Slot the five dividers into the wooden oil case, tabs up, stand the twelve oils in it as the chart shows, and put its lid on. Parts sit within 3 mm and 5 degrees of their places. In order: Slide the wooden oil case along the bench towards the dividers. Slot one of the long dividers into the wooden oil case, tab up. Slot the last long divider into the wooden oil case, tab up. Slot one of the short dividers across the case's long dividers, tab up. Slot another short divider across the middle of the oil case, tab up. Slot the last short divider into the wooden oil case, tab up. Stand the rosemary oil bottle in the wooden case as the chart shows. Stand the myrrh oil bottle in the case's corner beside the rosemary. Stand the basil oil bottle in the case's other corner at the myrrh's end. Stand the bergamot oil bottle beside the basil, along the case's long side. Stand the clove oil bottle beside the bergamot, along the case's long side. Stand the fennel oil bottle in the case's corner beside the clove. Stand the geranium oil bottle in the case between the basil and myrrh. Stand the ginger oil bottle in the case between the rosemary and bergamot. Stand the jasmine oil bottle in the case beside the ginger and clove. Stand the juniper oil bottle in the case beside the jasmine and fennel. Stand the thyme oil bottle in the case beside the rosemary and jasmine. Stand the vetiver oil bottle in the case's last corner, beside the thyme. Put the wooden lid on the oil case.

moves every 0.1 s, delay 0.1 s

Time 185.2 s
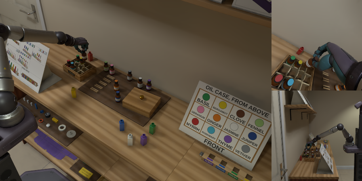C542 R420763635517597518565475572014t515531624i524559625m507561625r490542556l478542551e336681552

R501530499e515506507
R501531498e521503505
R500530498e525501504
R500528498e529499502
R500523498
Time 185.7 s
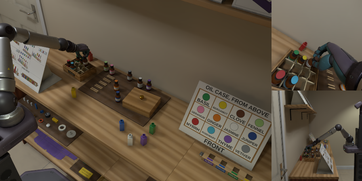C542 R420776635517597517565476572014t515531624i524559625m507561625r490542556l478542551e345682553

R500516499
R500509499
hold
hold
hold
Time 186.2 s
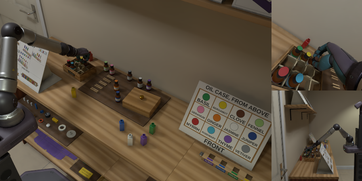C542 R420781635517597517565476572014t515531624i524559625m507561625r490542556l478542551e351681553

hold
hold
hold
R502500497
hold
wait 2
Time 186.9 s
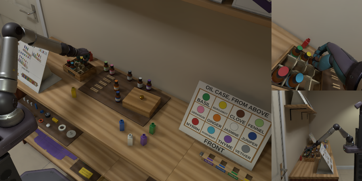C542 R420781635517597517565476572014t515531624i524559625m507561625r490542556l478542551e353680553

hold
Rt500512497i499495499m499493497r500501500
R500499498t500504499i500498500m500498499
R500498498t500499500i500501500m500501500r500499500
R500496498t500497500i500503500m500503500r500499500
R500488498t500495500i500505500m500505500
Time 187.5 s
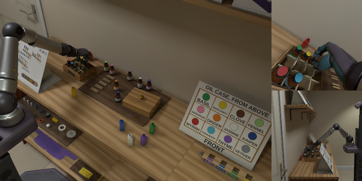C542 R420781635517597517565476572017t515529624i524560625m506562626r490542556l478542551e352680553

R503478498500499500500t500494500i500508500m500507500r500499504l500499504
R513470497498495501500t500497500m500505500l500499503e491496497
R527467496496490502500m500502500r500499507l501498505e515491493
R541471494493485504500t500501500l500500503
R549478492492481504500r500500504l500500503
